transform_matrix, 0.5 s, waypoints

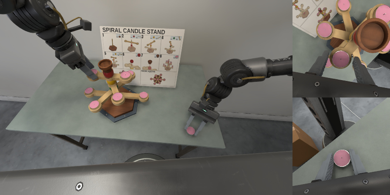R 280 -219 765, -55 44 -71, 62 79 0, 36. L 470 187 963, 10 -24 -97, -93 -37 0, 56. Base. Head -4 55. Camera 122 -4 1268, 57 -3 -82, -6 -100 0
right matrix: -0.558 0.617 -0.554 0.280 0.436 0.787 0.437 -0.219 0.705 0.002 -0.709 0.765; gripper: 0.036
left matrix: 0.359 -0.928 0.099 0.470 -0.896 -0.372 -0.241 0.187 0.260 -0.002 -0.966 0.963; gripper: 0.056
base: 0.000 0.000 0.000
head: -0.061 0.967

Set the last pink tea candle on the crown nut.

right matrix: -0.534 0.660 -0.529 0.285 0.467 0.751 0.466 -0.207 0.705 0.002 -0.709 0.805; gripper: 0.000
left matrix: 0.359 -0.928 0.097 0.464 -0.897 -0.372 -0.241 0.196 0.260 -0.001 -0.966 1.001
head: -0.058 0.966
